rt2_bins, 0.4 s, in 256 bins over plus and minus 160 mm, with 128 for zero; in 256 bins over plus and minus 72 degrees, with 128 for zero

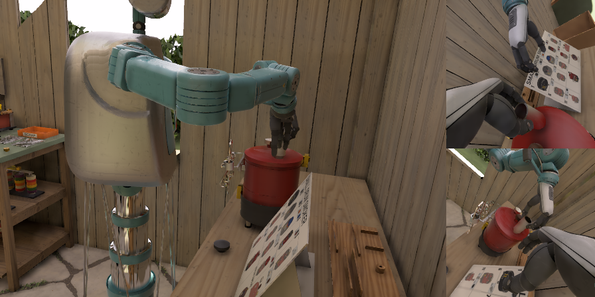R 430 -204 1141, 0 0 -100, 49 87 0, 66, tips 15 6 124, 21 87 125, 4 87 125. L 480 -53 1139, 2 1 -100, -51 86 0, 31, tips 15 -24 124, 22 -70 125, 4 -70 125. Base. Camera 152 -1134 1401, 13 95 -27, 99 -12 6

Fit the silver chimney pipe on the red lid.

0 128 128 128 128 128 128 78 128 128 128 128 128 128 128 128 128 128 127 120 128 128 128 212 128 128 128 128 128 128 128 128 128 128 128 128
